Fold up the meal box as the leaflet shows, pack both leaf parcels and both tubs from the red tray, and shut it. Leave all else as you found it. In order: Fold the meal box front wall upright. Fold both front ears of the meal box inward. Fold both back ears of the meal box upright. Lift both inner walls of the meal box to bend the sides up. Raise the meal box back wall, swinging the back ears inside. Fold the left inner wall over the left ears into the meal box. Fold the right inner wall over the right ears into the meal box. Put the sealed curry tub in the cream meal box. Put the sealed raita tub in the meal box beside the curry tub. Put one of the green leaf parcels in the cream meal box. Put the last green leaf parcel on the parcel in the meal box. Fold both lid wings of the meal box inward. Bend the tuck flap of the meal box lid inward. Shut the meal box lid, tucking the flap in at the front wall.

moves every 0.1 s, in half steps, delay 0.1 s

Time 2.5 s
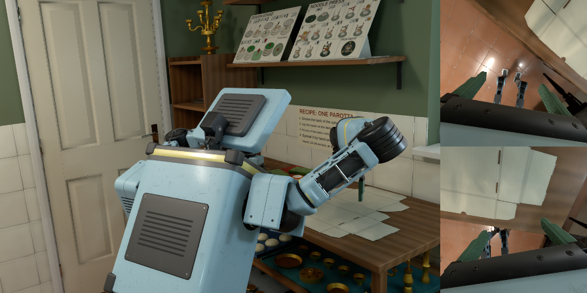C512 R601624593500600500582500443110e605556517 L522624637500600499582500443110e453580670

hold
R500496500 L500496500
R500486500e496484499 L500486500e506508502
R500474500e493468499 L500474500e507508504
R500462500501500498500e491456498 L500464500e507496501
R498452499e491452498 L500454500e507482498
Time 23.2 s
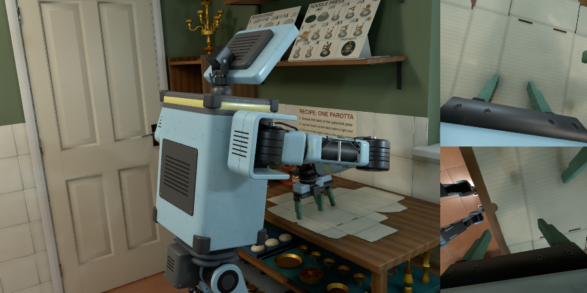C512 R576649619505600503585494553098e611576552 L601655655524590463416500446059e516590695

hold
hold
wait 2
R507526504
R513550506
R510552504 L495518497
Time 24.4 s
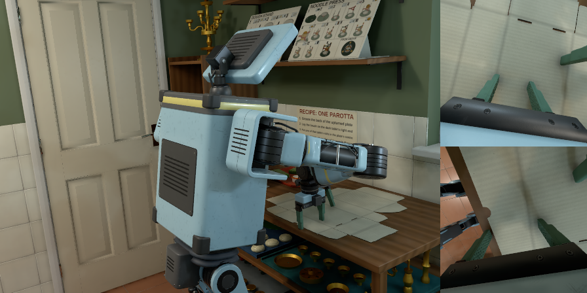C512 R578658620503600502584496554098e610581552 L601656655523590462415500447060e516590695

R508506503
R513500506 L495526497
R518500509
R521498511
R518490509
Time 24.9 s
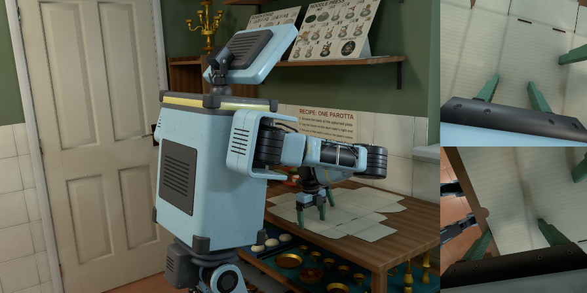C512 R579658620503600502584496554099e610581552 L601656655523590462415500447060e516590695

R516478508
R520466510e506472502
R520460513
R523458517
R528458520
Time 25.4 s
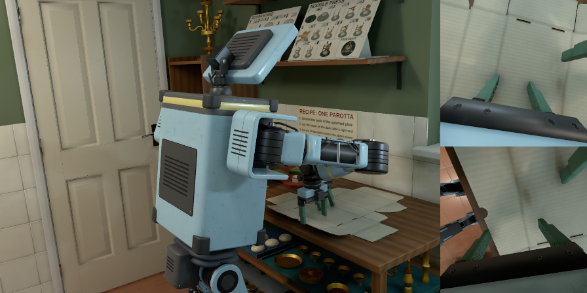C512 R581651621503600502584496554099e611576552 L601656655524590463416500446059e516590695

R533460523503502495500
R536466525504502493500
R539472527507502493500
R544478528507502493500
R546484529505504492500
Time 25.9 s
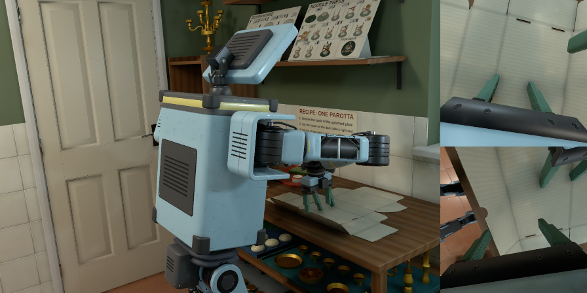C512 R587642625505600503583495555099e612571553 L601656655524590463416500446059e516590695

R547490530506502490500
R547500530509502489500
R547508530509502489500
R546518529506502490500
R544528528506502490500
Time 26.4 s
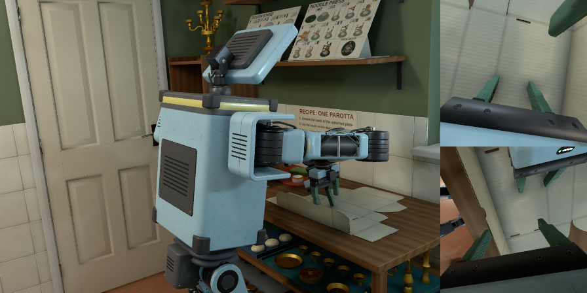C512 R597638632508599506583490554098e612569555 L601656655524590463416500446059e516590695

R539536525506502490500e496510510
R532542520506502490500
R525550516506502490503
R520554513505500492500
R525538516
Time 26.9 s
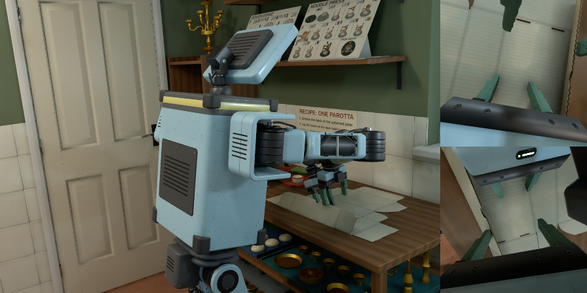C512 R605645637514599508583484553100e610573559 L601656655524590462416500446059e516590695

R525536513504500493500
R521534511504502493500
R516528508
R512508503
R504486500
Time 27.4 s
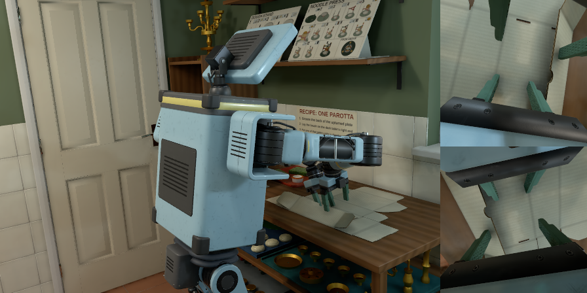C512 R607648638513599508583485554100e609574560 L601656655524590463416500446059e516590695

R498468496503502495500
R493456493501502498500
R489456491500500500500
R490456494500500500500e505470492
R495472497499500502500
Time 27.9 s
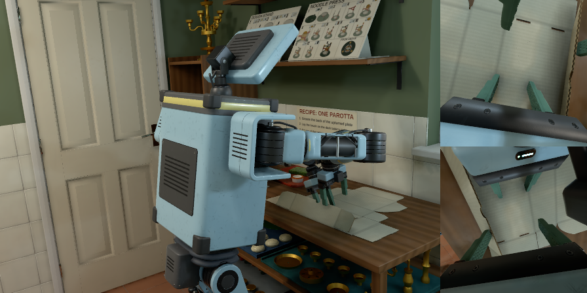C512 R605638636514599509583484553100e611568557 L601656655524590462416500446059e516590695

hold
hold
R500502500
hold
hold
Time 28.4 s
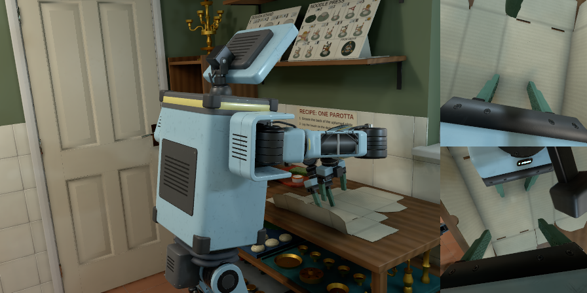C512 R604636636513599508583484553100e611567557 L601656655523590462416500447059e516590695

hold
R500480493500504500496 L490494496502498501503
R498460485503512499493 L488462497502490504500
R495456473506534499500 L487434501504464509500
R492468464508558498497 L481430507504440519500e493450526
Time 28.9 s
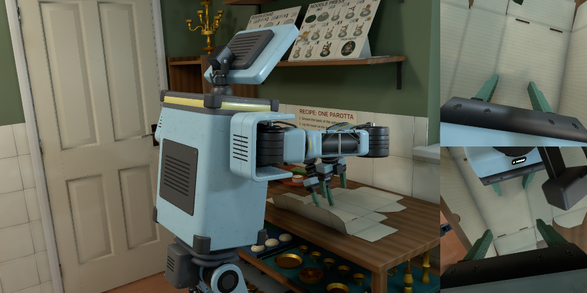C512 R604630634514599509587483547093e613564553 L600650655524591465419498441062e515586698

R492480457510572499500 L471442508502428523500e489462524
R493484455513574499500 L464446508502424520500e483482520
R492488452515576498497 L455448512501420517503e476486520
R490492449515578498500 L446452513503418514500
R489498443518582497497e506508461 L438458513502414511500
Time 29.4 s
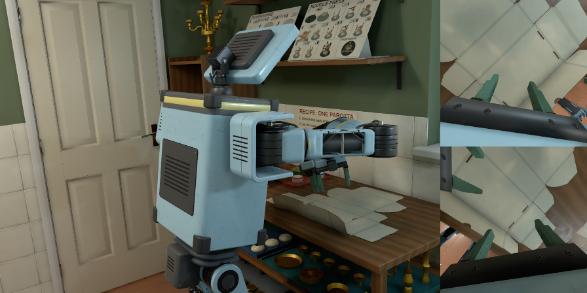C512 R602624622522597509596479482087e615564543 L590634657525596485476491403065e510578705

R489502443520582498500e505512458 L432466514502414508500
R490504444523580498497e502518459 L428474516502414504500
R489504446523580498500e500520460 L427480515503414499500
R489510446524580499497e498526458 L420490514500416496504
R491512447527580498500e497528460 L422496515501418491500
